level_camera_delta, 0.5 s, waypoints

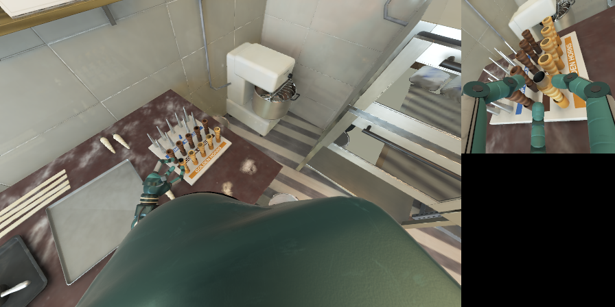R -241 604 289, 33 36 87, 30 84 -46, 43, tips 0 -29 152, 26 15 152, -26 15 152. Base. Camera 1534, 0 86 50, 100 0 0

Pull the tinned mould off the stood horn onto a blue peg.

R512486509498496540499t500500500i500499500m501500501 B500500500
